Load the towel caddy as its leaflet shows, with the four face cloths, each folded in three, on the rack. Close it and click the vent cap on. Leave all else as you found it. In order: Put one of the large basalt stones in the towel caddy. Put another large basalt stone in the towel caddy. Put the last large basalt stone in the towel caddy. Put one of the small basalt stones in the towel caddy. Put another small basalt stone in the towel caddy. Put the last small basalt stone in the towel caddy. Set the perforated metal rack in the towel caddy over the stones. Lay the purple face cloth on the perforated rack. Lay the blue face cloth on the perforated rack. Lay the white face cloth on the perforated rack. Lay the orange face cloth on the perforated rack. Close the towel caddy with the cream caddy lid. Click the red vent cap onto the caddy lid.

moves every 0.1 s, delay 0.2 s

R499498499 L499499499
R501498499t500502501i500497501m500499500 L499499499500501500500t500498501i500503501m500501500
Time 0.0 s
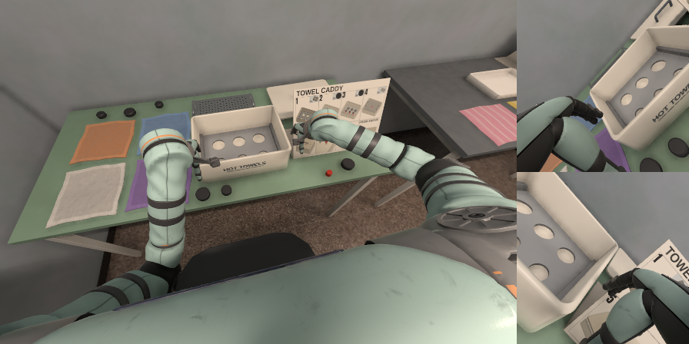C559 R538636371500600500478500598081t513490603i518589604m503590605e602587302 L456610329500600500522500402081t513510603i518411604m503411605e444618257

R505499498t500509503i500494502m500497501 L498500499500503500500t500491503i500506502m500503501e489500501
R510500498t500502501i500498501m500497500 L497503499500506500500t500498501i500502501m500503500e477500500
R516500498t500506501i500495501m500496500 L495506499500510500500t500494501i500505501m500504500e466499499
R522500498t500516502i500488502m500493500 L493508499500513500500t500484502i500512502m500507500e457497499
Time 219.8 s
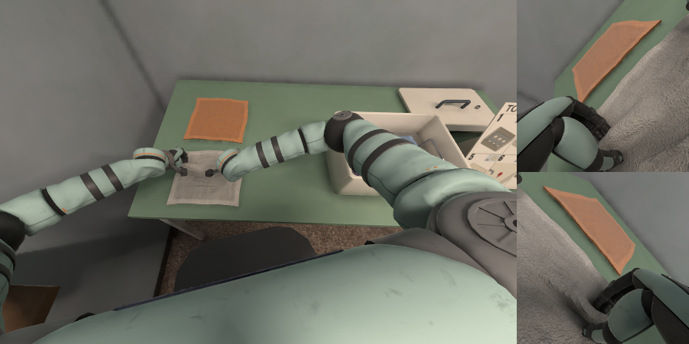C562 R482651341500600501502499600019t513521605i518552606m504552605e551580323 L432651342500600500498500400020t513479605i518446605m504447605e385582266

R501501500t500506500i500494500m500495501 Lt500494500i500504500m500505500
Rt500506500i500493500m500495500 Lt500494500i500504500m500504500
R501502499t500507500i500493499m500494500 Lt500494499i500504500m500504500
Rt500505499i500492498m500494499 L500500499t500494499i500505500m500504500
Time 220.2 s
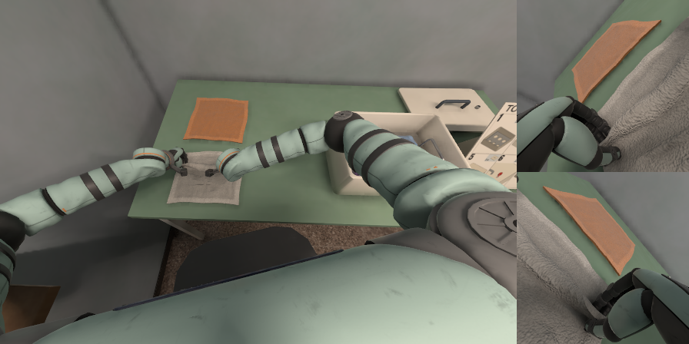C562 R482651342500600501502499600010t512524605i518547606m504547606e551580323 L432651342500600500498500400009t513473605i518450605m504452605e385582266

Rt500503499i500496499m500494500 Lt500494499i500505500m500504500
Rt501511498i499493498m500497499 L500501500t500494500i500506500m500505500
R502502499t502521494i498487495m500495497 Lt500499500i500506499m500505500
Rt504531488i497481491m501493495 Li500507498m500506500
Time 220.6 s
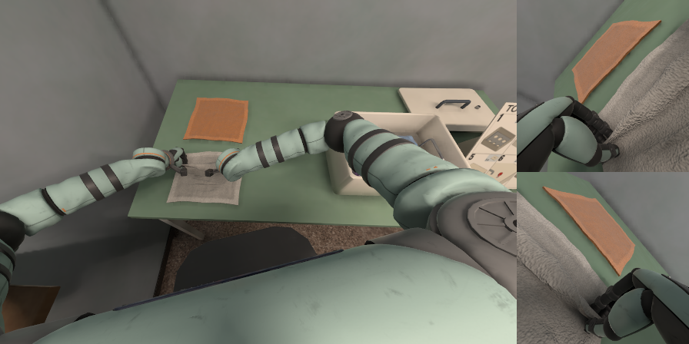C562 R482651341500600501502499600006t512524606i518544606m503543606e551580323 L432651342500600500498500400004t512472605i518454606m504456606e385582266

Rt505532486i497480490m501491495 Lt500494499i500504499m500503499
Rt505531486 Lt501483495i499509497m500504497
Lt503473490i498515493m500506495
Lt504466485i497520490m501510494
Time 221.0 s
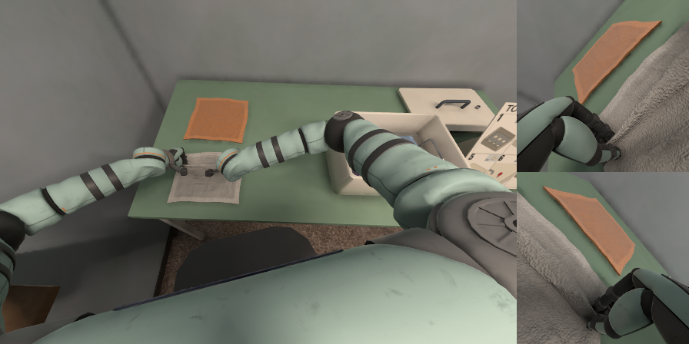C562 R482651341500600501502499600002t511528605i518542605m504543605e551580323 L432651343500600500498500400004t512473606i519456606m504458606e385581266

Rm500490495
L499502499m502509495
Li498520490
R501502500
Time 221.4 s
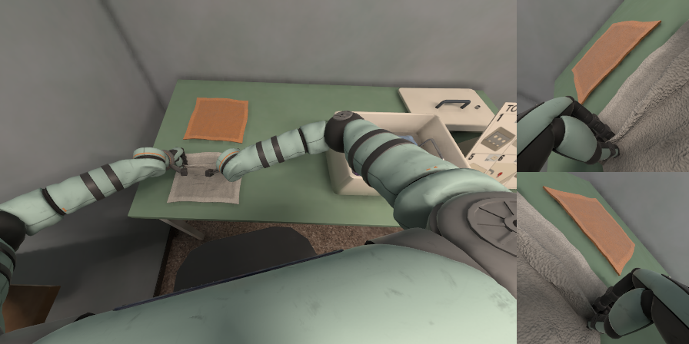C562 R482651342500600501502499600002t512528605i518542605m505543605e551580323 L432651343500600500498500400001t512471606i518456606m503458605e385582266

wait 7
L500501500
hold
L500502500
hold
hold
hold
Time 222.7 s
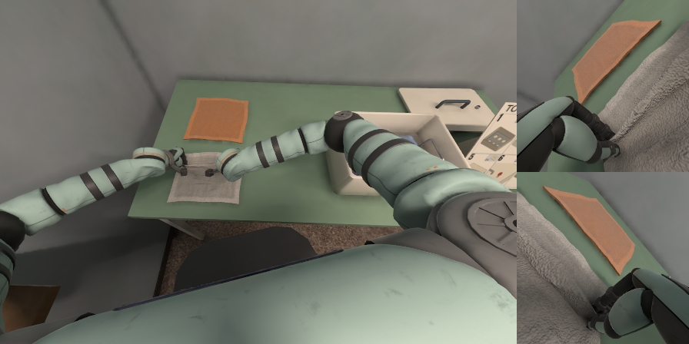C562 R482651342500600501502499600002t512528605i518542605m506543605e551580323 L432651343500600500498500400001t513471606i518456606m507458605e385582266

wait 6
R501499500 L500499499
R501495500 L500495499
R502488500 L500488500
R502481499 L500480499
R501475499 L501475498
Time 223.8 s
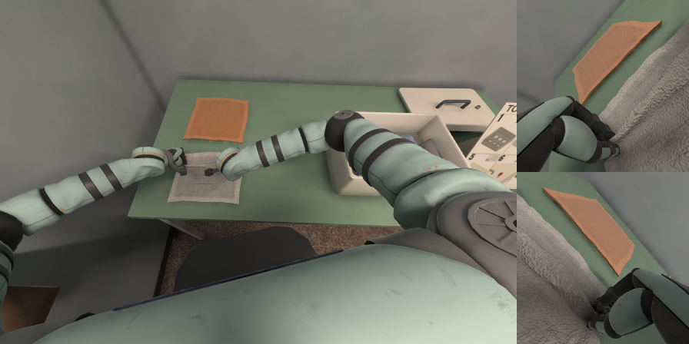C562 R482648341500600500502500600001t512529605i518542605m506543606e552579323 L432649342500600500498500400001t513471606i518456606m507458605e384580265

R502472499 L501472498
R502472499500499500500e503484507 L501471499
R502472500e503482507 L501471500
R502473500 L502472499499499501500
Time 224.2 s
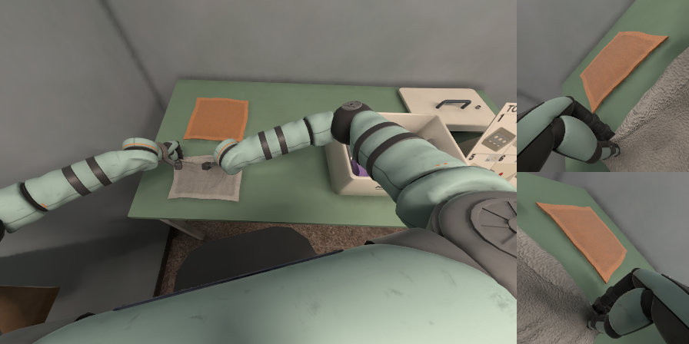C562 R482637341500600501501499600001t512529605i518542605m506544606e554573326 L432637342500600500498500400001t513471606i518456606m507458605e381574266

R503473500499499500500 L502472498
R504472500 L503472498500499500500
R504472500500499500500 L504472498500498500500
R505472501500498500500 L505472498500498500500
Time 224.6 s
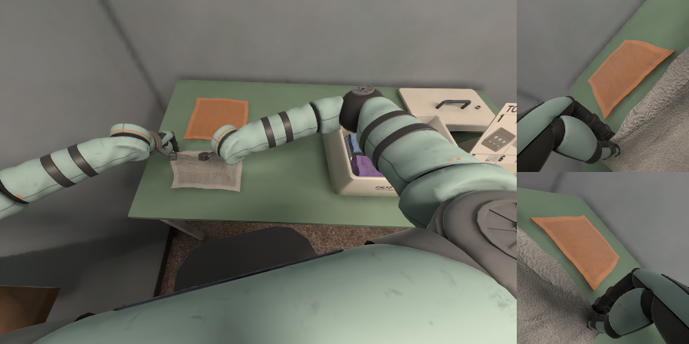C562 R483626341500600500500500600001t512529605i518542605m506543606e556566328 L432625341500600500500500400001t513471606i518456606m507458605e379568267

R506473501 L505472498
R506472501500498500500 L505472498500498500500
R506472501500498500500 L505472498500497500500e500483507
R506473500500498500500 L507472497500498500500
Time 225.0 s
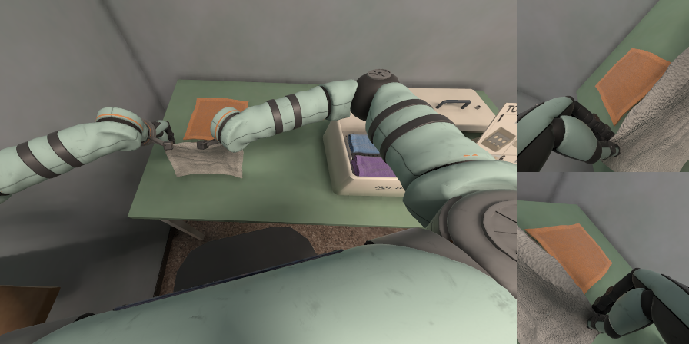C562 R485614342499600500498500600001t512529605i518542605m506543606e559559330 L434613341500600500503500400001t513471606i518456606m507458605e378562268

R508473501500497500500 L507473496500498500500
R509473502500497500500 L508473496500497500500
R509473501500497500500 L509473496500497500500
R509473501500496499500 L510473496500496500500
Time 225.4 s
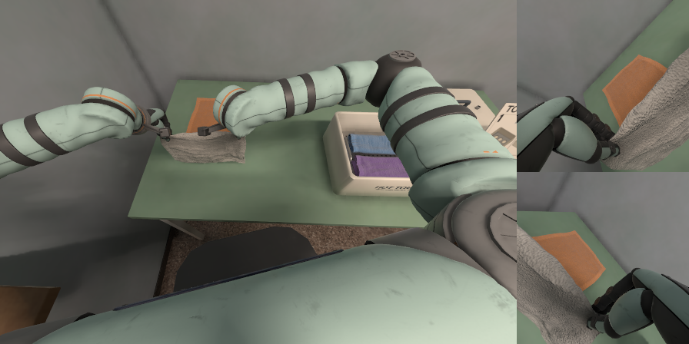C562 R488602343499600500494500600001t512529605i518542605m506543606e564551331 L437602340500600500507500400001t513471606i518456606m507458605e379555271

R510474502500496499500 L510473495499496500500
R510474502500497500500 L511474495499496500500
R510474502500496500500 L511474496500496500500
R511474502500496500500 L511474495500496501500
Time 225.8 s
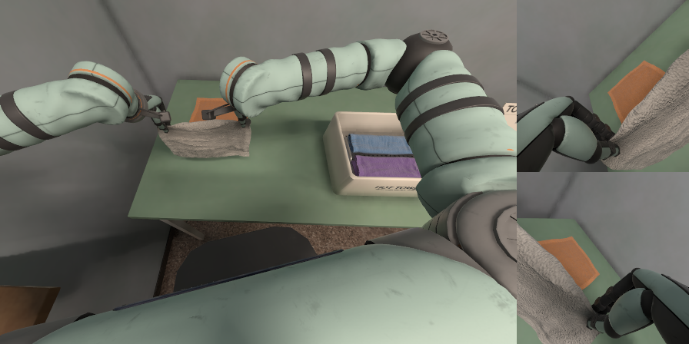C562 R492591344500600500488500599001t512529605i518542605m506543606e569543330 L441590338500600500513500401001t513471606i518456606m507458605e380548275

R511474502500496500500 L511474495500497501500
R510474502500496500500 L511474495500497500500
R510474502500496500500 L510474495500496500500
R509476501500497500500 L509477496500496500500
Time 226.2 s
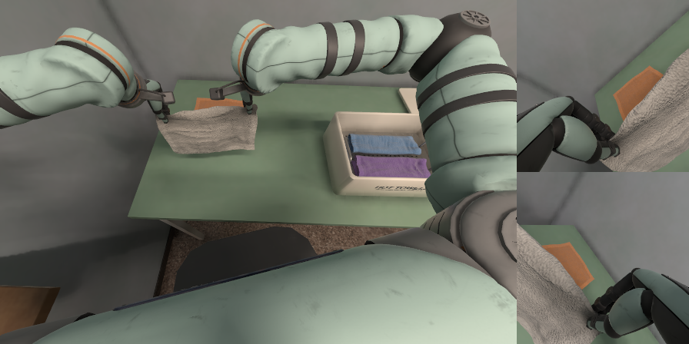C562 R496579346500600500482499598001t512529605i518542605m506543606e575537329 L446579336499600500518500402001t513471606i518456606m507458605e383540279

R508480501500497500500 L508480496500497500500
R506485501 L506485497500498500500
R504490500500499500500 L503491498
L501496498
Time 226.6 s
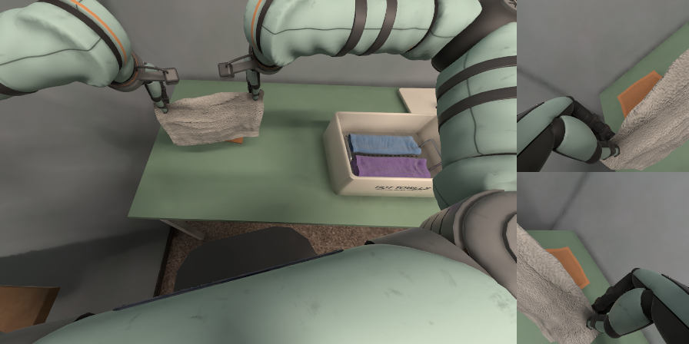C562 R499571347500600501478499597001t512529605i518542605m506543606e579533327 L449571335499600500523500403001t513471606i518456606m507458605e386532282

hold
hold
hold
hold
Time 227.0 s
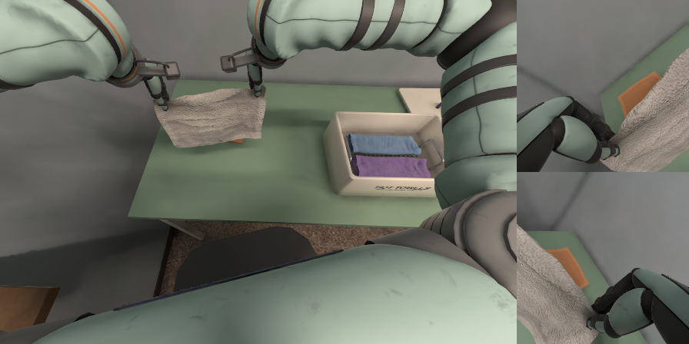C562 R500570347500600500477500597001t512529605i518542605m506543606e580532327 L450570335499600500523500403001t513471606i518456606m507458605e387532282

hold
hold
hold
hold
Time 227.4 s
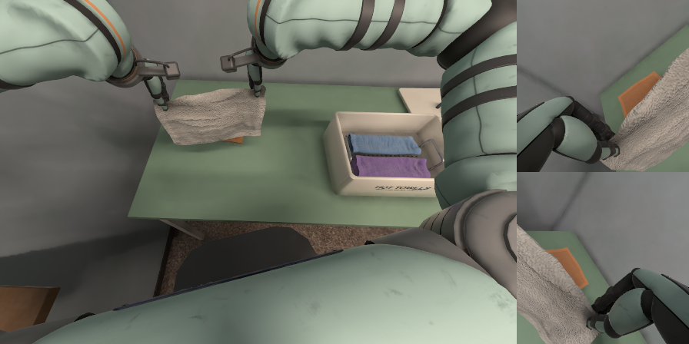C562 R499570347500600500477500597001t512529605i518542605m506543606e580532327 L450570335499600500523500403001t513471606i518456606m507458605e387532282

hold
L500498499
hold
hold
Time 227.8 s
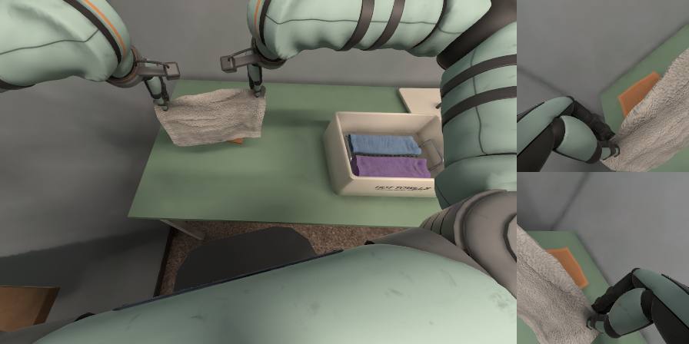C562 R499570347500600500477500597001t512529605i518542605m506543606e580532327 L450570335499600500523500403001t513471606i518456606m507458605e387532282

hold
B500498499
B499492498
B499484495
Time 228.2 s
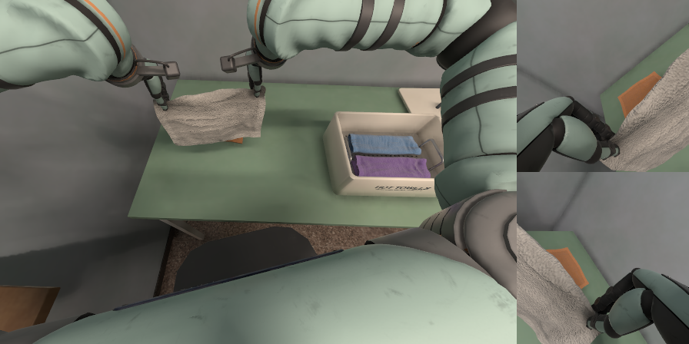C562 R500570347500600500477500597001t512529605i518542605m506543606e580532327 L450570335500600500523500403001t513471606i518456606m507458605e387532282

B498475493
B497467490
B496459488
B496452486
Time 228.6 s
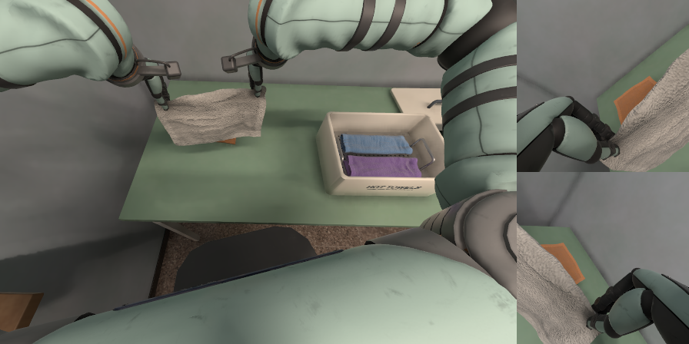C562 R500570347500600500477500597001t512529605i518542605m506543606e582532327 L451570335500600500523500403001t513471606i518456606m507458605e389531282

B496447484
B495443482
B494438481
B494435480
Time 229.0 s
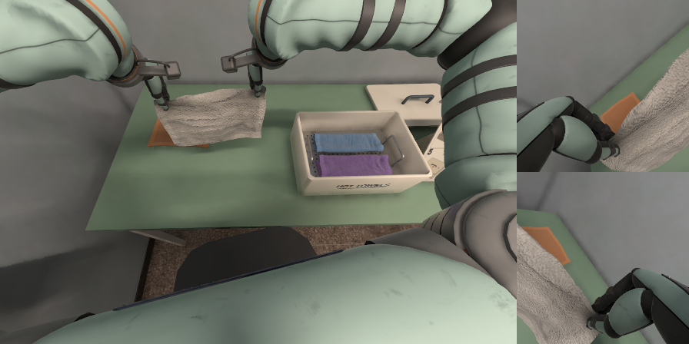C562 R500570347500600500477500597001t512529605i518542605m506543606e580532327 L450570335500600500523500403001t513471606i518456606m507458605e387531282

B494433480
B494432480
B494432480
B494434480
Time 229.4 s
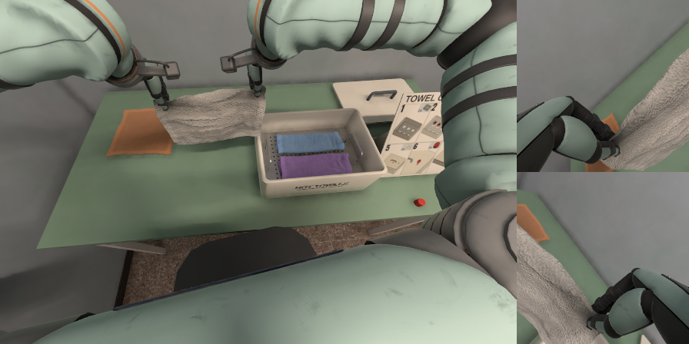C562 R499570346500600500477500597001t512529605i518542605m506543606e580532327 L450570335499600500523500403001t513471606i518456606m507458605e387531282

B494437480
B494440482
B495444483
B495450485
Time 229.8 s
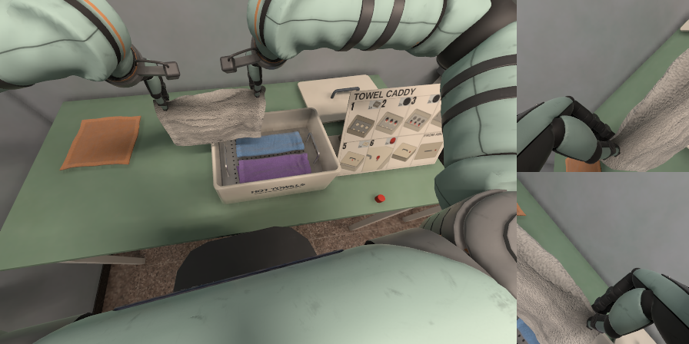C562 R499570346500600500477500597001t512529605i518542605m506543606e579532326 L450570335499600500523500403001t513471606i518456606m507458605e386531281

B496456487
B497463489
B498471491
B498479493
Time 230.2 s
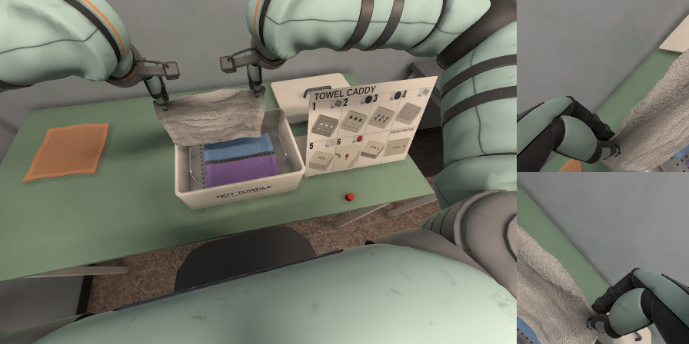C562 R499570346499600500477500597001t512529605i518542605m506543606e578532327 L449570335499600500523500403001t513471606i518456606m507458605e385532281

B499487496
hold
hold
B500500500
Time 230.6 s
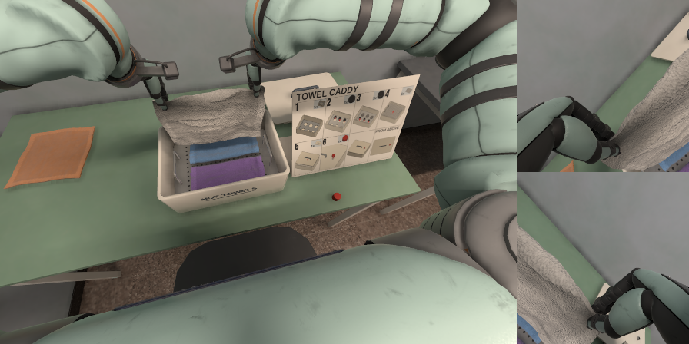C562 R499570346499600500477500597001t512529605i518542605m506543606e578532327 L449570335499600500523500403001t513471606i518456606m507458605e385532281

hold
L503498499
hold
hold
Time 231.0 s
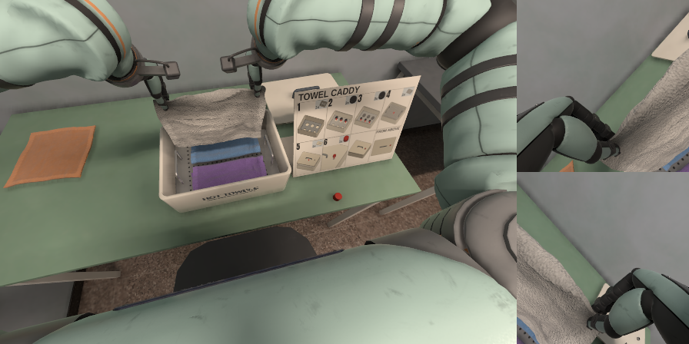C562 R500570347500600500477500597001t512529605i518542605m506543606e580532327 L450570335500600500523500403001t513471606i518456606m507458605e387531282

hold
hold
hold
hold
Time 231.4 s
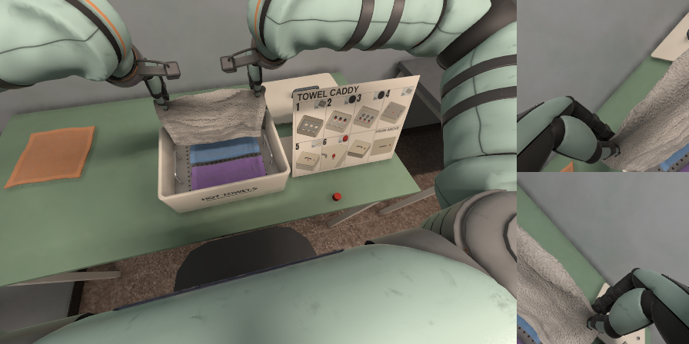C562 R499570347500600500477500597001t512529605i518542605m506543606e580532327 L450570335499600500523500403001t513471606i518456606m507458605e387531282

hold
hold
hold
hold
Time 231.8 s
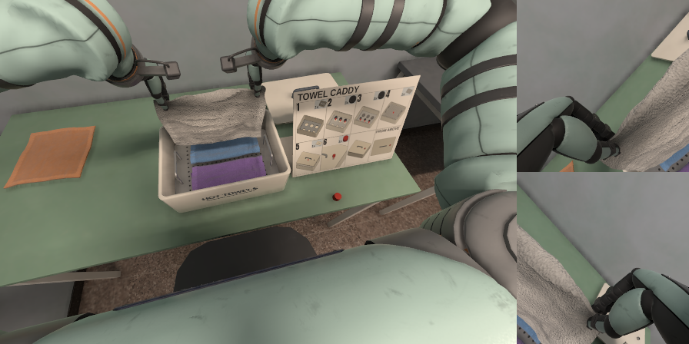C562 R499570347500600500477500597001t512529605i518542605m506543606e580532327 L450570335499600500523500403001t513471606i518456606m507458605e387531282

hold
hold
hold
R500500499 L500500499
R500502499 L500502498
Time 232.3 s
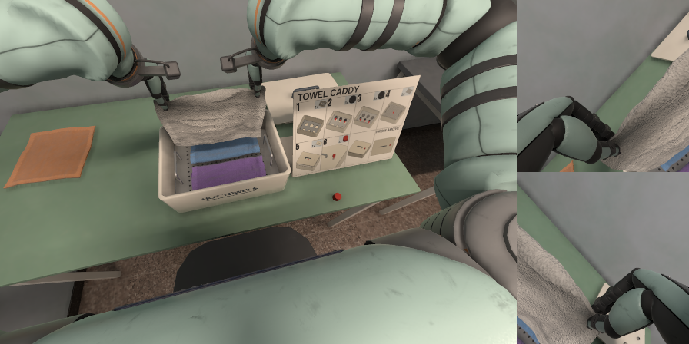C562 R499570347500600500477500597001t512529605i518542605m506543606e580532327 L450570335499600500523500403001t513471606i518456606m507458605e387531282

R500505499 L500505498
R500508499500499500500 L500508498500499500500
R500510499 L500510498
R500512499 L499511497
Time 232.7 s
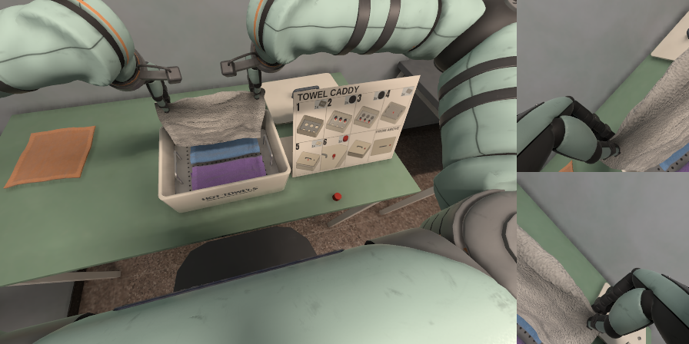C562 R499573347500600500477500597001t512529605i518542605m506543606e580534327 L450573335499600500523500403001t513471606i518456606m507458605e387533282

R500512499500499500500 L499512497
R499512499 L500512497500499499500
R499512499500499500500 L500512497
R500512499 L499512498501499500500
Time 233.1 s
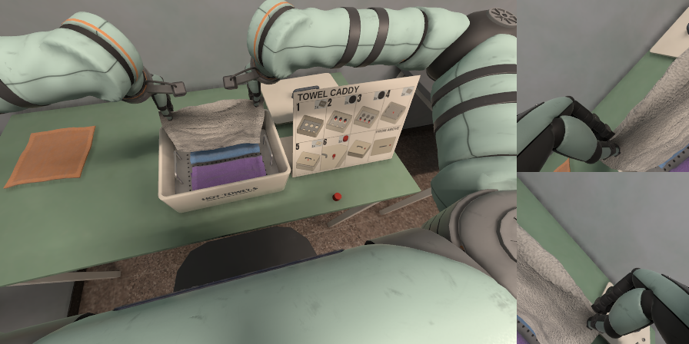C562 R499579347500600500476500597001t512529605i518542605m506543606e580538328 L450579334500600500524500403001t513471606i518456606m507458605e386537282

R500512499 L499512498
R500512499500499500500 L500512498500499500500
R500512499 L500512498
R500512499 L500512498
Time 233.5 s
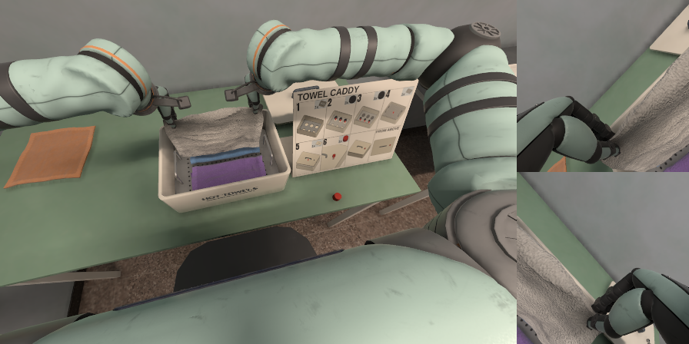C562 R498585347500600500474500597001t512529605i518542605m506543606e580542328 L449585334500600500526500403001t513471606i518456606m507458605e386540282

R500512499 L500512498
R500512498 L500512498
R501512498 L500512498
R501512498 L500512498
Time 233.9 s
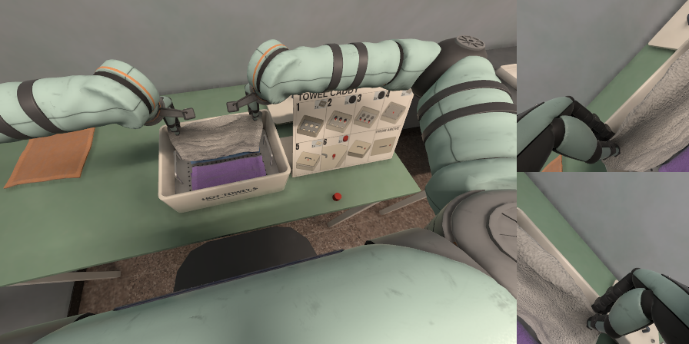C562 R498591347500600500474500597001t512529605i518542605m506543606e579547328 L449591333500600500526500403001t513471606i518456606m507458605e386544282

R501512497 L501511498
R501512496 L501512497
R502511495499500499500 L501511496499500500500
R502510493498500499500 L501510494499500499500
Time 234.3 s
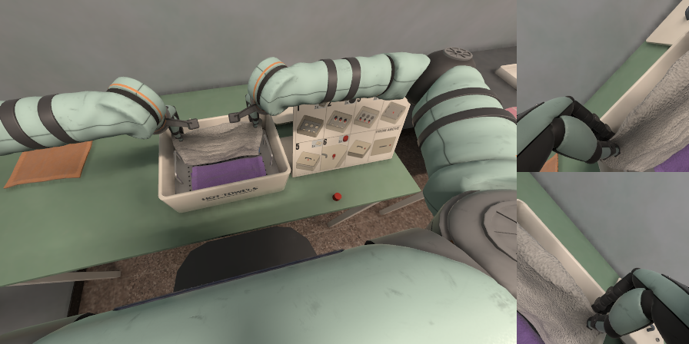C562 R498597346500600500474500597001t512529605i518542605m506543606e579551327 L449597333500600500526500403001t513471606i518456606m507458605e386548282

R503509491498500500500 L502510492498500499500
R503508490498501500500 L502509491
R503507490498501499500 L502508490498501500500
R503508489497500499500 L502508490497501499500
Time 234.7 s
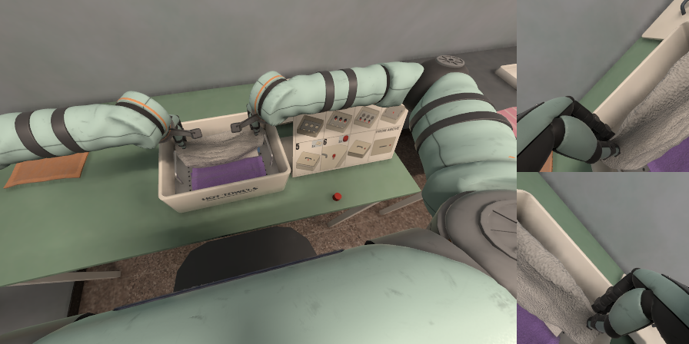C562 R499602343501600497475503597001t512529605i518542605m506543606e580553327 L450602330501600497526497403001t513471606i518456606m507458605e386551281

R502508489497500499500 L502508490497501499500
R502508490498501499500 L502508490
R503508490498501500500 L503508491498500499500
R503508490497500500500 L503508490497500499500
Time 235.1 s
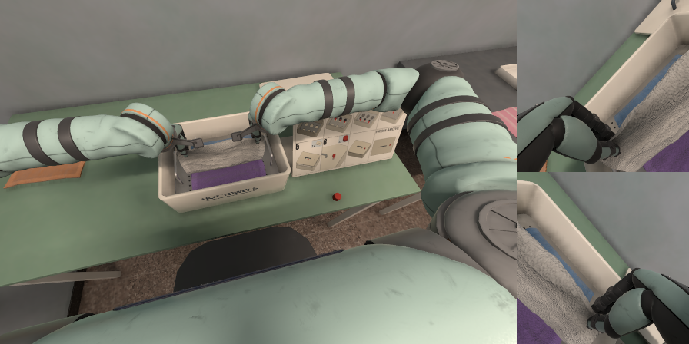C562 R500606338502600493476507597001t512529605i518542605m506543606e579555327 L451606326502600494524493403001t513471606i518456606m507458605e385554280

R503508490497500499500 L502508490497501500500
R503508489498500499500 L502509490497501500500
R503507489498501499500 L502508490497500499500
R503507490497501500500 L502508490498500499500
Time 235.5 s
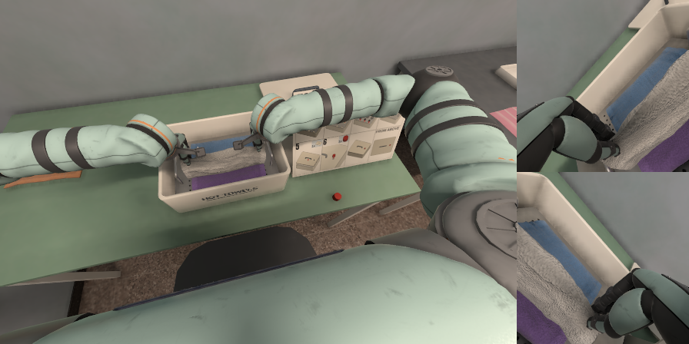C562 R501611334503599489476511596001t512529605i518542605m506543606e580557326 L452611322503599489524489403001t513471606i518456606m507458605e385556280

R503508490497500500500 L502508490498501499500
R503508490498500499500 L503508491497501500500
R502507491498501499500 L502507492498500500500
R502506492 L502506492498500499500
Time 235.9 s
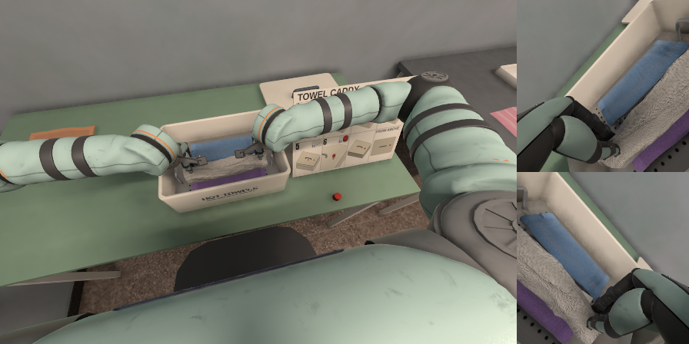C562 R503615330504599486477515596001t512529605i518542605m506543606e580560326 L453615318504599485523485404001t513471606i518456606m507458605e386559280

R502503494499500500500 L501504494
R501501496499500500500 L501502496
R501500498499500500500
L500499499
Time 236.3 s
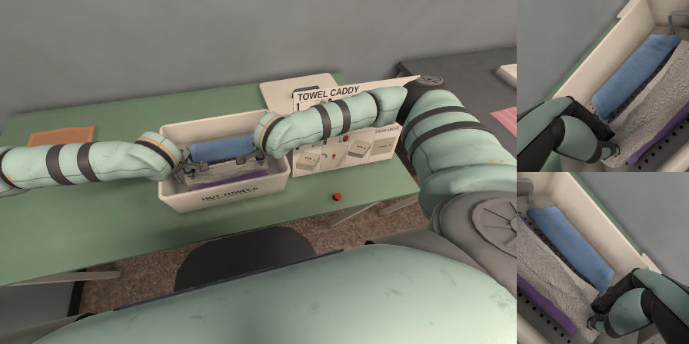C562 R503617327504599484478517596001t512529605i518541605m506543606e580561326 L454617316505599484523483404001t513471606i518456606m507458605e386560279

R500499499
hold
hold
L500498499499500500500
R501499498498500500500 L500499498498500500500
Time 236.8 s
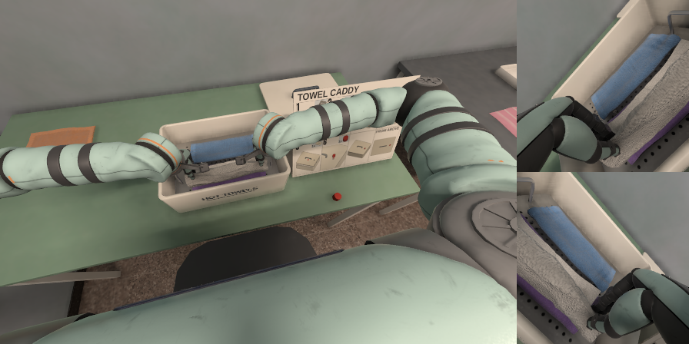C562 R503617327504598483478517596001t512529605i518541605m506543606e580561326 L454618316505599484523483404001t513471606i518456606m507458605e385560279

R501499498496500499500 L501499498496500499500
R502500497493500498500 L501500497493501498500
R502501496490500498500 L501501496490501498500
R501502497488500498500 L501502496488500498500
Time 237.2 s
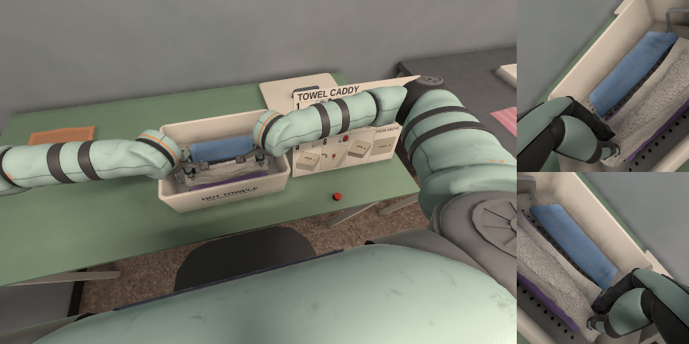C562 R503618326506597477478524595001t512529605i518541605m506543606e580561326 L454618315506597477522476405001t513471606i518457606m507458605e385560279

R501504499488500497500 L501503498488500498500
R500505503492500498500 L499504503491500498500
R499505507496499499500 L497505507
R498504509 L497505508499500500500
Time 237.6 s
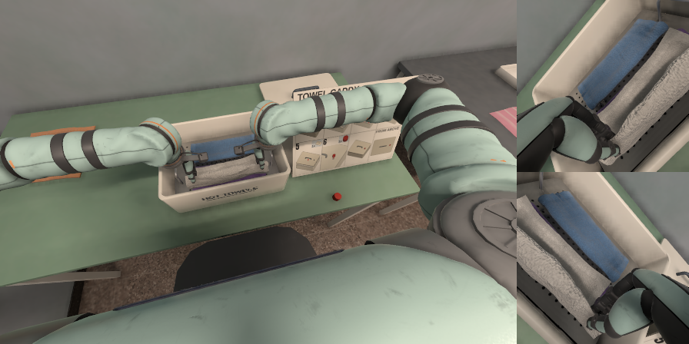C562 R504620326509592462479539590001t512529605i518541605m506543606e579561326 L454620314509592461521460411001t513471606i518457606m507458605e387559281

R498504509 L498504509
R499504509 L498504509500500500500
R498504509e498507499 L497504509
R498504509e497508499 L497504509
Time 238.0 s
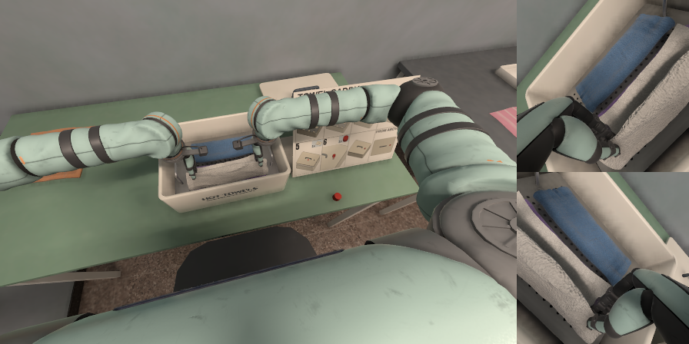C562 R503622330510591460479541589001t512529605i518541605m506543606e578562326 L453622319509591460521459411001t513471606i518457606m507458605e388561281

R499505509e497507499 L498505509
R499505508 L498505508
R498506507 L498505507
R498506507 L498506507
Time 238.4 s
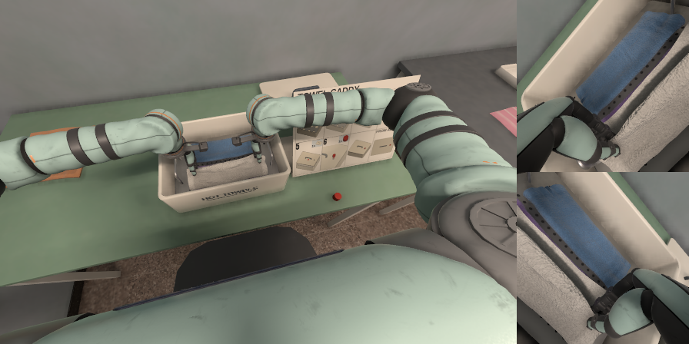C562 R502625334510591460479541589001t512529605i518541605m506543606e577565325 L452625323509591460520459411001t513471606i518457606m507458605e389563282

R499506507 L498507507
R499507507 L497507507
R499507507 L498507506
R499506505 L499507505
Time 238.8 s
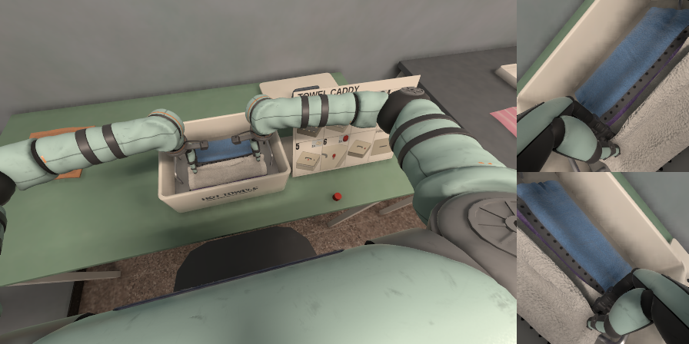C562 R501629338510591460479541589001t512529605i518541605m506543606e575567325 L451629327509591460521459411001t513471606i518457606m507458605e390565282

R499506503 L499506504
R500504502 L499503502
R500502501 L499501500
R500500500 L500500499
